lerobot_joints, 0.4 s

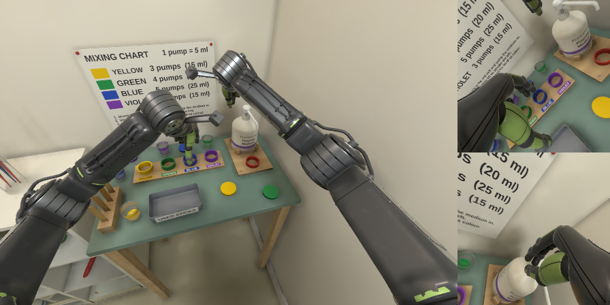R joints 80 -1 -55 58 19 -81 52, 700 -4 262, 25 -2 -97, 96 -13 25, 2, tips 15 38 124, 23 56 125, 6 55 125, -10 41 66, -22 39 60. L joints 63 27 -49 108 37 -104 53, 525 114 196, 0 1 -100, -100 0 0, 79, tips 15 0 124, 23 -94 125, 6 -94 125, -10 -40 66, -22 -39 60. Torso joints 453. Base. Head 0 43. Camera 107 2 577, 73 0 -68, 0 -100 0
{"right_j1.pos": 80.2, "right_j2.pos": -0.8, "right_j3.pos": -54.6, "right_j4.pos": 58.0, "right_j5.pos": 19.3, "right_j6.pos": -81.2, "right_j7.pos": 51.7, "right_grip.pos": 3, "right_thumb_x.pos": 15.2, "right_thumb_y.pos": 38.2, "right_thumb_z.pos": 124.4, "right_index_x.pos": 23.5, "right_index_y.pos": 55.7, "right_index_z.pos": 125.5, "right_middle_x.pos": 6.4, "right_middle_y.pos": 55.5, "right_middle_z.pos": 125.2, "right_ring_x.pos": -9.7, "right_ring_y.pos": 40.6, "right_ring_z.pos": 65.8, "right_little_x.pos": -21.5, "right_little_y.pos": 38.9, "right_little_z.pos": 59.9, "left_j1.pos": 62.8, "left_j2.pos": 27.1, "left_j3.pos": -48.8, "left_j4.pos": 108.5, "left_j5.pos": 37.5, "left_j6.pos": -103.6, "left_j7.pos": 53.1, "left_grip.pos": 83, "left_thumb_x.pos": 15.1, "left_thumb_y.pos": 0.4, "left_thumb_z.pos": 124.3, "left_index_x.pos": 23.4, "left_index_y.pos": -94.3, "left_index_z.pos": 125.1, "left_middle_x.pos": 6.1, "left_middle_y.pos": -93.7, "left_middle_z.pos": 125.3, "left_ring_x.pos": -9.9, "left_ring_y.pos": -40.0, "left_ring_z.pos": 66.2, "left_little_x.pos": -21.6, "left_little_y.pos": -38.9, "left_little_z.pos": 59.8, "t1.pos": 453.1, "forward.pos": 0.0, "left.pos": 0.0, "turn_left.pos": 0.0, "pan.pos": 0.1, "tilt.pos": 43.0}

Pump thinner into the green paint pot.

{"right_j1.pos": 86.4, "right_j2.pos": 0.2, "right_j3.pos": -60.0, "right_j4.pos": 41.6, "right_j5.pos": 28.9, "right_j6.pos": -68.6, "right_j7.pos": 46.9, "right_grip.pos": 2, "right_thumb_x.pos": 15.1, "right_thumb_y.pos": 38.2, "right_thumb_z.pos": 124.4, "right_index_x.pos": 23.6, "right_index_y.pos": 55.8, "right_index_z.pos": 125.4, "right_middle_x.pos": 6.4, "right_middle_y.pos": 56.0, "right_middle_z.pos": 125.4, "right_ring_x.pos": -9.8, "right_ring_y.pos": 40.2, "right_ring_z.pos": 65.7, "right_little_x.pos": -21.4, "right_little_y.pos": 38.7, "right_little_z.pos": 59.4, "left_j1.pos": 62.8, "left_j2.pos": 27.0, "left_j3.pos": -48.9, "left_j4.pos": 108.5, "left_j5.pos": 37.4, "left_j6.pos": -103.7, "left_j7.pos": 53.1, "left_grip.pos": 83, "left_thumb_x.pos": 15.3, "left_thumb_y.pos": 0.9, "left_thumb_z.pos": 124.0, "left_index_x.pos": 23.4, "left_index_y.pos": -94.4, "left_index_z.pos": 125.1, "left_middle_x.pos": 6.0, "left_middle_y.pos": -93.9, "left_middle_z.pos": 125.3, "left_ring_x.pos": -9.9, "left_ring_y.pos": -40.0, "left_ring_z.pos": 66.2, "left_little_x.pos": -21.3, "left_little_y.pos": -38.8, "left_little_z.pos": 59.3, "t1.pos": 453.5, "forward.pos": 0.0, "left.pos": 0.0, "turn_left.pos": 0.0, "pan.pos": 0.0, "tilt.pos": 43.0}
